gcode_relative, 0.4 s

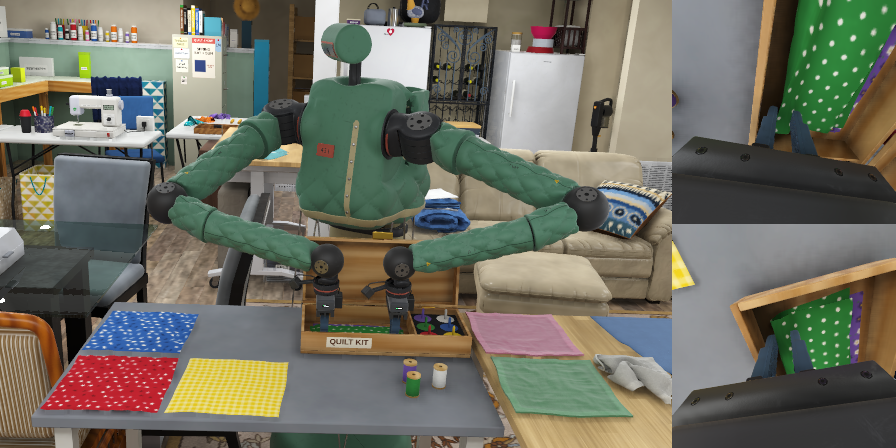R 544 165 52, -9 -4 -99, -89 -45 10, 20. L 458 335 52, -9 -4 -99, -89 -45 10, 20. Base. Camera 2055 880 836, -87 -40 -28, -43 90 5

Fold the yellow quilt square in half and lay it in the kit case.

T1 G91 G1 X0.3 Y-2.8 Z39.0
T2 G91 G1 X0.2 Y-3.4 Z39.6 A0.1 B-0.5 C0.0 S19.8
